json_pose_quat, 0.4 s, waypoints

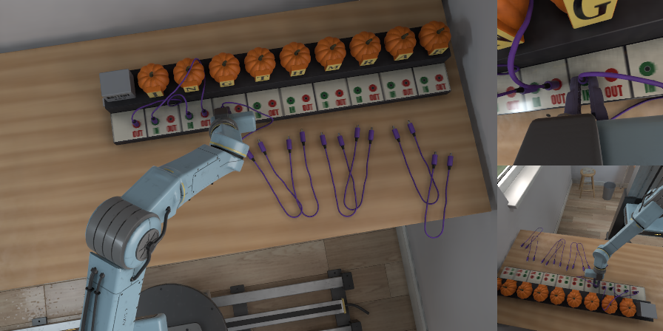R 653 -333 48, 68 0 -73, -1 -100 -1, 11. Base. Camera 330 -346 1200, 15 -3 -99, -17 -99 0
{"arm": {"position": [0.653, -0.333, 0.048], "rotation": [0.002, -0.931, 0.008, -0.365], "gripper": 0.011}, "base": [0.000, 0.000, 0.000]}

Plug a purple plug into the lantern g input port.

{"arm": {"position": [0.653, -0.334, 0.045], "rotation": [0.002, -0.934, 0.010, -0.358], "gripper": 0.000}}
